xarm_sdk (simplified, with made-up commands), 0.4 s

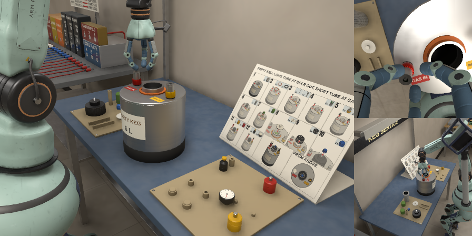R 358 117 272, 0 0 -100, -64 -77 0, 30, tips 0 -22 148, 21 8 147, -18 14 146. Base. Camera -136 -755 556, 53 73 -43, 81 -59 1
arm.set_servo_cartesian([357.8, 116.5, 272.3, 179.9, 0.0, -40.1])
arm.set_gripper_position(177)
arm.move_thumb(0.0, -22.4, 147.5)
arm.move_index(21.4, 7.6, 147.0)
arm.move_middle(-18.1, 14.5, 146.3)
base.move(0.0, 0.0, 0.0)

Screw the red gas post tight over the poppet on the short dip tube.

arm.set_servo_cartesian([350.9, 125.3, 274.2, 180.3, 0.0, -5.1])
arm.set_gripper_position(252)
arm.move_thumb(0.0, -28.8, 146.8)
arm.move_index(24.8, 14.3, 146.8)
arm.move_middle(-25.4, 14.9, 146.6)
